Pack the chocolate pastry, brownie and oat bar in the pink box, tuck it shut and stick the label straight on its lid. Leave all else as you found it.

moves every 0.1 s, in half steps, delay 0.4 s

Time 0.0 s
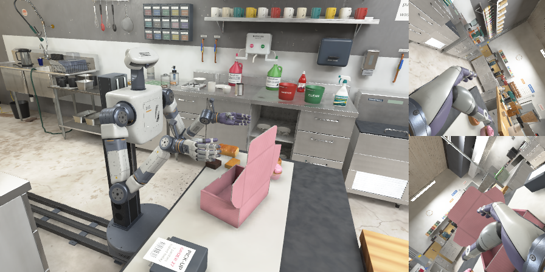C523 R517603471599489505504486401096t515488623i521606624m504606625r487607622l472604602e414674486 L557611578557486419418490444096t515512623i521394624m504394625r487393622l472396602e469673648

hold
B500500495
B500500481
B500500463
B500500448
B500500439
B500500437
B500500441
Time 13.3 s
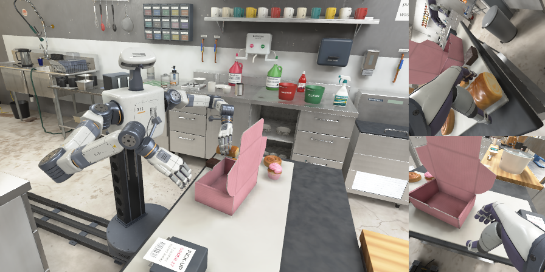C523 R483619436520590539589500455058t515510624i521583625m504583625r488584622l473586609e378613438 L537648552529594482540505591096t515512623i521394624m504394626r488393622l473397603e520611661

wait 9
Lt500485501i500513501m500509499r500510500l500508504
Lt500483501i500515501m500512499r500512500l500510505
Lt500485501i500513500m500511500r500511500l500510505
Lt500487500i500511500m500513500r500511500l500511503
Lt500501500i500512500m500512500r500512500l500511501
Li500501500m500512500r500511500l500506500
Lt500492500i500501500m500498500r500504500l500498500
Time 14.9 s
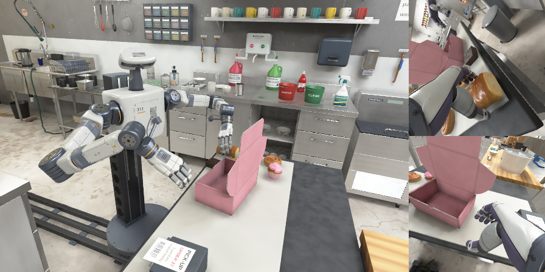C523 R483619436520590539589500455058t515510624i521583625m504583625r488584622l473586609e378613438 L537648552529594482540505591081t515500624i521406626m504402625r488402622l473404607e520611661

Lt500487500m500494500r500501500
L500492500i500501500
L499472497t499491500i500503500m501500500r500500499l500501500e505492496
L499450487t498493500m500502500r500501500e513498482
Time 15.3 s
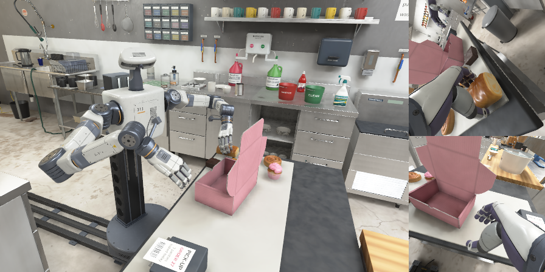C523 R483619436520590539589500455058t515510624i521583625m504583625r488584622l473586609e378613438 L537648552529594482540505591070t515499624i521415625m504415625r488415622l473417609e520611661

L496432465500502500500e530514455
L492424441
L492420426500502500500t500494500
L490426418500502500500
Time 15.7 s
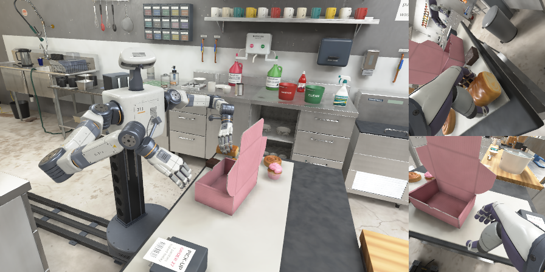C523 R483619436520590539589500455058t515510624i521583625m504583625r488584622l473586609e378613438 L537646552529594482540505591068t516494624i521412625m504409625r488413622l473413610e520611661

L489438408500504500500
L487454400500504500500
L486474394500504500500
L485488392498504499500t500494500i499505500m500502500l500501500
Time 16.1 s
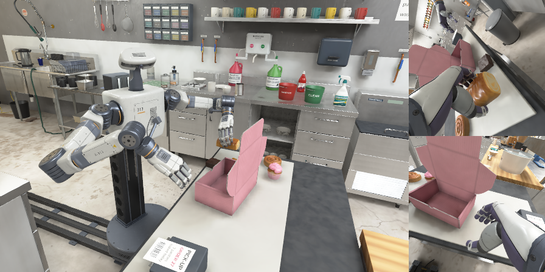C523 R483619436520590539589500455058t515510624i521583625m504583625r488584622l473586609e378613438 L536631542529594482541505591066t515493624i521412625m504411625r488413622l473414609e528615647

L485496392498504499500
L486498390498504499500t500494500
L486500390500504500500
L486500387498504499500i500504500r500502500
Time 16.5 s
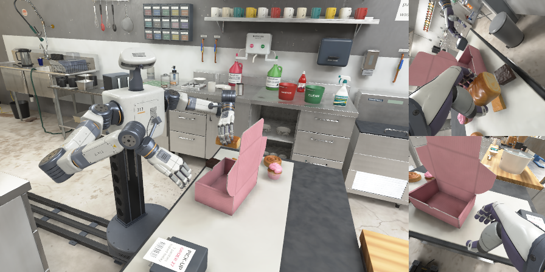C523 R483619436520590539589500455058t515510624i521583625m504583625r488584622l473586609e378613438 L533621519528594481544505590065t515492624i521413625m504411625r488413622l473414609e537616616

L485500389498504499500
L486502390498504499500
L486504390498504499500
L486504390498504499500
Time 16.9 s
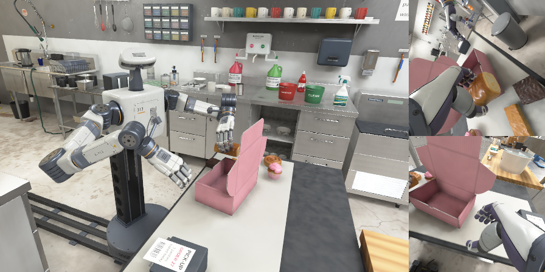C523 R483619436520590539589500455058t515510624i521583625m504583625r488584622l473586609e378613438 L530621496527594481547505588064t515492624i521413625m504412625r488413622l473415609e536615594

L486506390498504499500
L489508401497504501500
L492508422497504501500
L497506448
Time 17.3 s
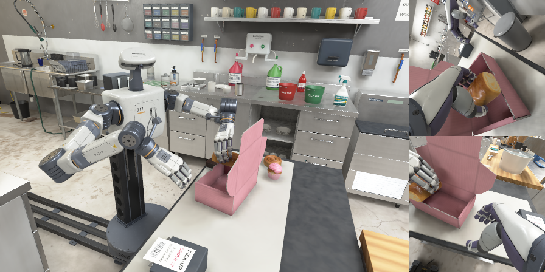C523 R483619436520590539589500455058t515510624i521583625m504583625r488584622l473586609e378613438 L528621476527594480549505587064t515491624i521414625m504412625r488414622l473415609e532612578

L499502476
hold
hold
hold
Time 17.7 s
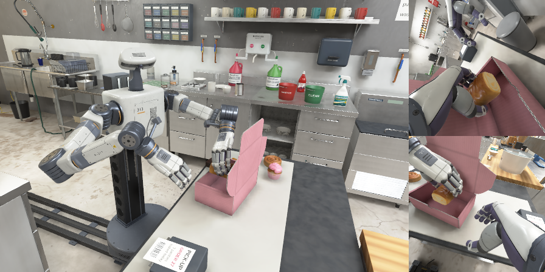C523 R483619436520590539589500455058t515510624i521583625m504583625r488584622l473586609e378613438 L525623456526594479552505586063t515491624i521414625m504412625r488414622l473415609e524608561

hold
hold
L500516500e502504504
L500534500e504510505
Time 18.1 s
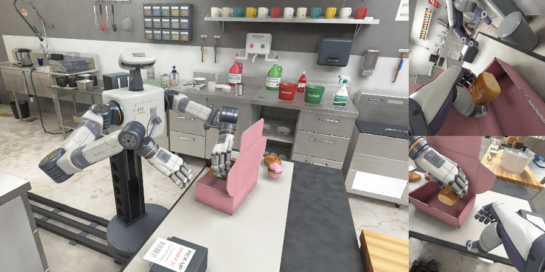C523 R483619436520590539589500455058t515510624i521583625m504583625r488584622l473586609e378613438 L525623453526594478552505585063t515491624i521414625m504412625r488414622l473415609e522608558

L500554500
L500562500
L500564500
L500562500
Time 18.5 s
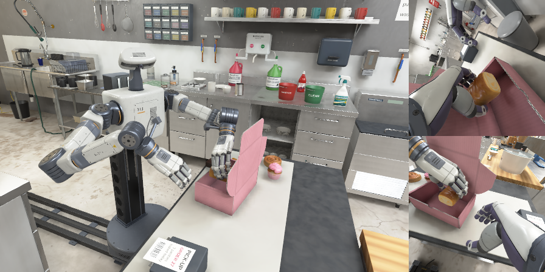C523 R483619436520590539589500455058t515510624i521583625m504583625r488584622l473586609e378613438 L525625453527594478552505585063t515491624i521414625m504412625r488414622l473415609e522608558

L499554502
L499546502
L500534500
L500524500
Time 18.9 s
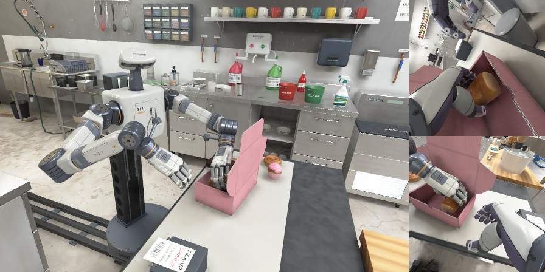C523 R483619436520590539589500455058t515510624i521583625m504583625r488584622l473586609e378613438 L525639453526594478552506585063t515491624i521414625m504412625r488414622l473415609e522616561

L500512500
hold
hold
Lt499494500m500501500l500501500
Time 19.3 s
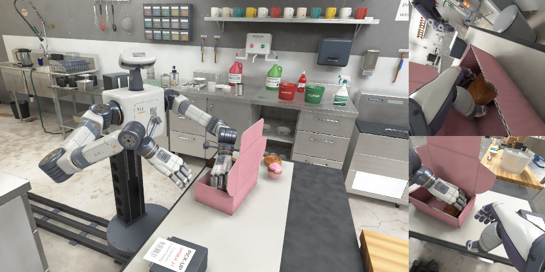C523 R483619436520590539589500455058t515510624i521583625m504583625r488584622l473586609e378613438 L525646453526594478552506585063t515491624i521414625m504412625r488414622l473415609e522619562

hold
Lt500497500i500502500r500501500
Lt501500500i500501500m500499500r500501500l500499500
Lt500503500i500498500m500497500r500498500l500498500
Lt500504500i500495500m500495500r500495500l500495500
Lt500511500i500490500m500491500r500490500l500491498
Li500492500m500494500
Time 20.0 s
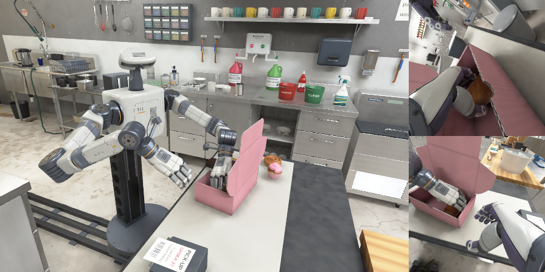C523 R483619436520590539589500455058t515510624i521583625m504583625r488584622l473586609e378613438 L525647453526594478552506585063t515491624i521414625m504413625r488414622l473416609e522620562

Lt500506500l499493497
hold
L500490500
L500468500
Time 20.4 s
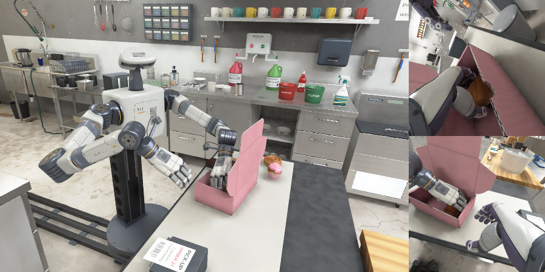C523 R483619436520590539589500455058t515510624i521583625m504583625r488584622l473586609e378613438 L525647453526594478552506585074t515496624i521408625m504407626r488409622l473410609e522620562

L500438500
L500410500
L501398506500496500500
L504402517501490503500
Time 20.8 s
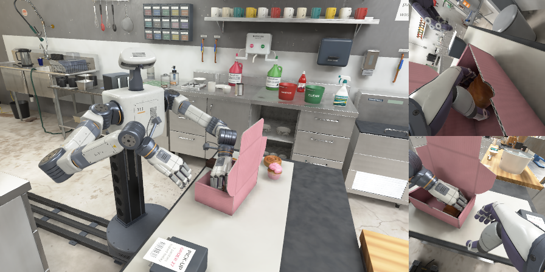C523 R483619436520590539589500455058t515510624i521583625m504583625r488584622l473586609e378613438 L525646453526594478552506585083t515502624i521404625m504404626r488404622l473406607e522619562

L508430533500480507500
L513464546498470511500e530490542
L517492556497464512500
L518502558497462512500
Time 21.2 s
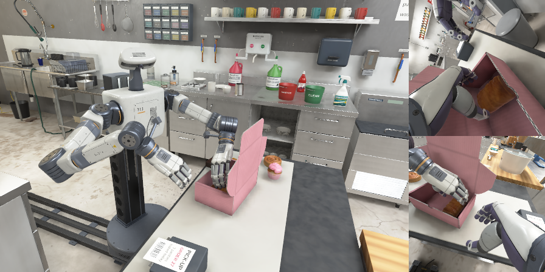C523 R483619436520590539589500455058t515510624i521583625m504583625r488584622l473586609e378613438 L525630453527594478551506586083t515502624i521404625m504404626r488404622l473406607e523612560

L515502559497462512500
L514500556500462512500
L516500557499462513500
L516498557497462512500
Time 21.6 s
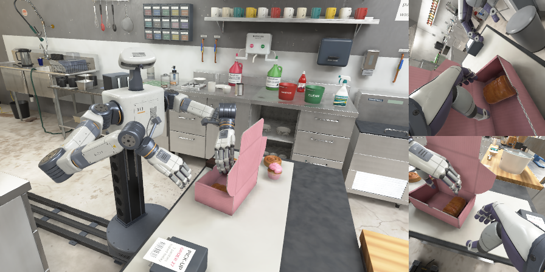C523 R483619436520590539589500455058t515510624i521583625m504583625r488584622l473586609e378613438 L528621464524595482530510595083t515502624i521404625m504404626r488404622l473406607e529610570

L517500560497462512500
L515500559500464512500
L516500557500464512500
L516500557499462513500
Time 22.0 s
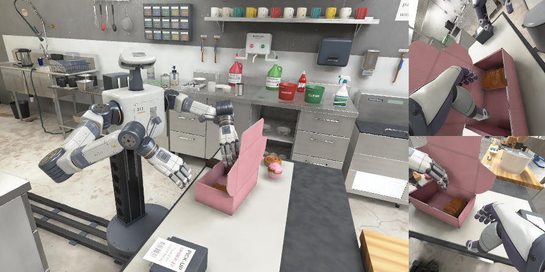C523 R483619436520590539589500455058t515510624i521583625m504583625r488584622l473586609e378613438 L530621474521597486506513599083t515502624i521404625m504404626r488404622l473406607e532612578

L516504557499462513500
L518506558497462512500
L516512557498464511500
L516518557500464512500
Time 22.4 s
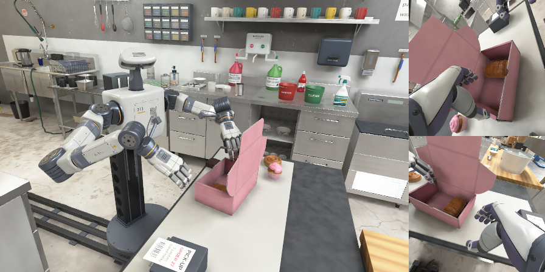C523 R483619436520590539589500455058t515510624i521583625m504583625r488584622l473586609e378613438 L533621486516598489479514597083t515502624i521404625m504404626r488404622l473406607e535615587

L516522557499462513500
L516524557499462513500
L517524560498462511500
L516522557498464511500
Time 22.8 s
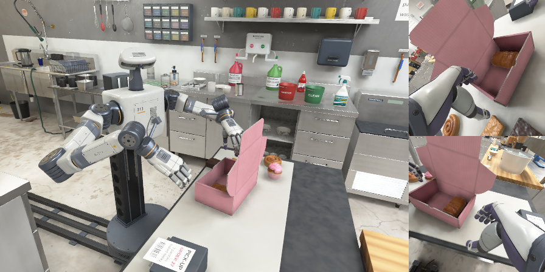C523 R483619436520590539589500455058t515510624i521583625m504583625r488584622l473586609e378613438 L536622498510599490453513587083t515502624i521404625m504404626r488404622l473406607e536617596

L513520551498468511500e499506539
L511516540499476509500
L507512526501484506500
hold
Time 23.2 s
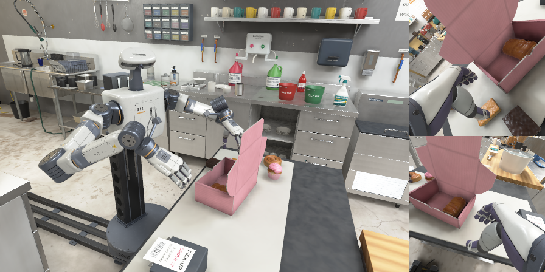C523 R483619436520590539589500455058t515510624i521583625m504583625r488584622l473586609e378613438 L539628512503599490428509569083t515502624i521404625m504404626r488404622l473406607e536622607

hold
hold
L499518497t500496501i500503501m500501500r500504500l499500500
L499538497t501483501i500509501m500504500
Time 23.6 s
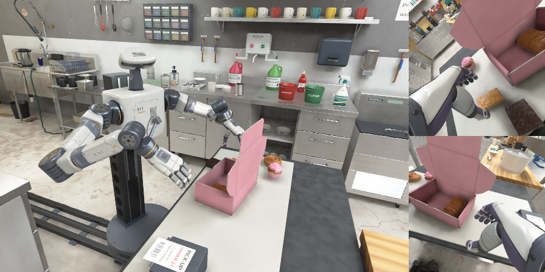C523 R483619436520590539589500455058t515510624i521583625m504583625r488584622l473586609e378613438 L541630519499599489418506557083t515502624i521404625m504404626r488404622l473406607e536622611

L500556496t500495501i500503501m500501500
L500560496t501482500i500509501m500505500
L499558494t500501500i500500499m500502500l500498499
L499548494t500487499i500507500m500505500
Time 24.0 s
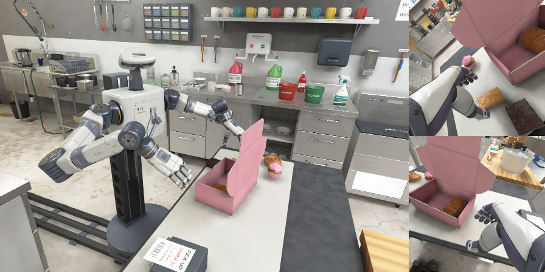C523 R483619436520590539589500455058t515510624i521583625m504583625r488584622l473586609e378613438 L541631519499599490418505557082t515501625i521404625m504404626r488405622l473407608e535622611

L500536496t499512499i500495499m500499500
L499528497m500499500
L498518499
Lt500505499
